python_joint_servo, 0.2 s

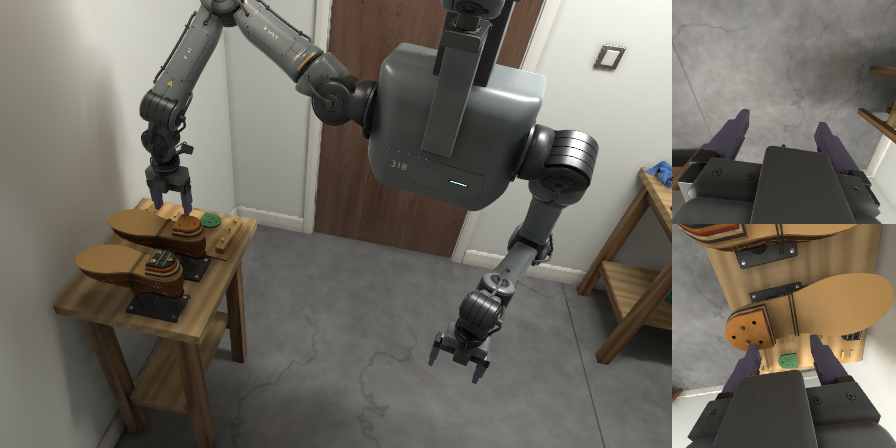R joints 14 121 -60 113 -40 13 87, 212 -620 205, 0 0 -100, 20 -98 0, 71. L joints -27 7 -13 132 0 -104 15, 260 188 78, 0 0 -100, 0 -100 0, 94. Torso joints 462. Base. Camera 956 88 1014, -72 -24 -65, -39 92 9
right.servo_j([0.248, 2.107, -1.051, 1.967, -0.700, 0.231, 1.511])
right.gripper.move(0.071)
left.servo_j([-0.472, 0.118, -0.229, 2.298, -0.004, -1.812, 0.261])
left.gripper.move(0.094)
torso.move(0.462)
base.move(0.000, 0.000, 0.000)

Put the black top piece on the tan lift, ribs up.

right.servo_j([0.207, 2.090, -1.096, 1.813, -0.647, 0.322, 1.423])
left.servo_j([-0.472, 0.118, -0.229, 2.300, -0.004, -1.814, 0.261])
